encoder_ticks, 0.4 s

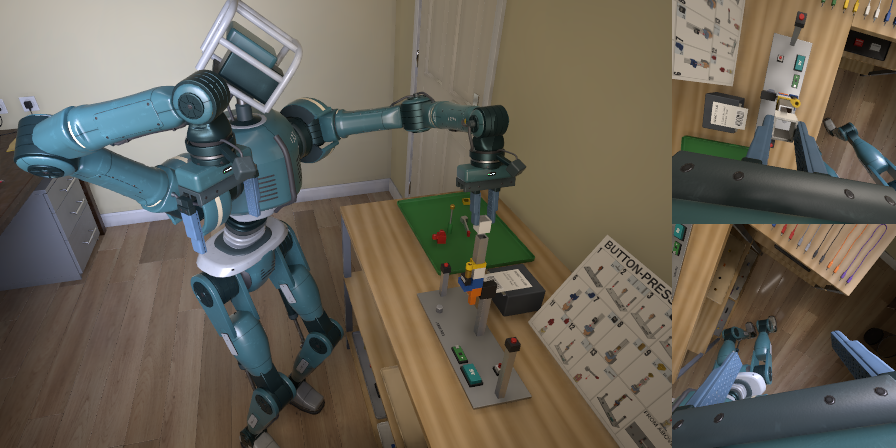R joints 2 132 25 98 -43 105 -156, 328 -351 516, 0 0 -100, 0 -100 0, 110. L joints 103 19 -83 59 -85 94 -4, 602 112 364, 14 -14 -98, -70 -71 0, 26. Torso joints 425. Base. Camera 824 -741 916, -49 67 -56, 82 57 -4
2071,3549,2338,3165,1561,3239,271,110,3215,2270,1101,2717,1086,3121,2004,26,425,0,0,2048

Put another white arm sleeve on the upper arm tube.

2070,3549,2338,3165,1561,3239,271,110,3206,2252,1096,2694,1079,3109,1996,0,425,0,0,2048
